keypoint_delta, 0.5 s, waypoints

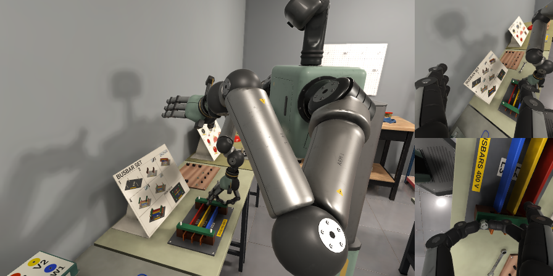R 88 645 991, -18 98 1, -98 -18 3, 13, tips 0 -16 129, 23 78 145, 0 15 131, -23 77 145. L -54 167 733, -39 37 84, 88 42 22, 126, tips 0 76 145, 23 -74 147, 0 -74 147, -23 -74 147. Base. Camera 1548, 0 31 95, 100 -1 0

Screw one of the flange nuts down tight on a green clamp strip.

R484498508527501519538506448t500495500i500515492m500507499r500515492 L501500501499500500499499500 B500500500
